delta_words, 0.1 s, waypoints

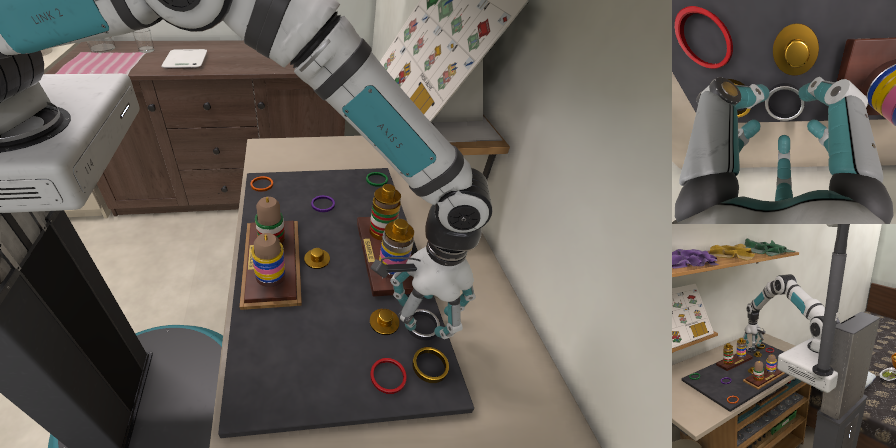R 178 574 408, 0 100 0, 76 0 65, 66, tips 0 -41 147, 39 -13 147, 24 33 147, -24 33 147, -39 -12 146. Base. Camera 1464, 2 67 74, 100 -3 0

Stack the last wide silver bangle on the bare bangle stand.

R down 3 tipaway 0 open 1t500500500i500500500m500500500r500500500l501500500 B500500500
